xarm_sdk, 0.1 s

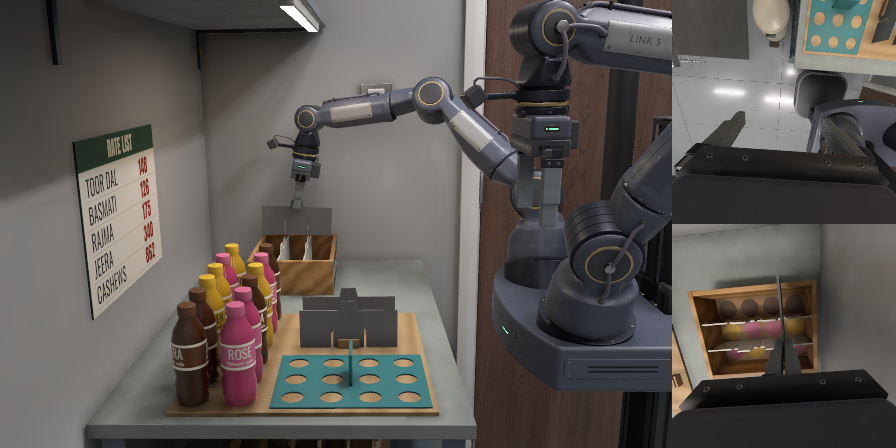R 621 -422 183, 18 0 -98, 1 -100 0, 2. L 218 381 336, 0 0 -100, 0 -100 0, 110. Base. Camera 438 1218 510, 5 -97 -23, -100 -5 -2
right.set_servo_cartesian([621.2, -422.1, 183.5, -179.9, -10.6, 0.7])
right.set_gripper_position(18)
left.set_servo_cartesian([217.9, 381.3, 335.6, -180.0, 0.1, 0.0])
left.set_gripper_position(850)
base.move(0.0, 0.0, 0.0)

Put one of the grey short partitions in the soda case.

right.set_servo_cartesian([620.8, -421.9, 176.6, -179.7, -11.0, 0.7])
right.set_gripper_position(2)
left.set_servo_cartesian([218.0, 381.2, 335.6, -180.0, 0.1, 0.0])
base.move(0.0, -0.2, 0.0)
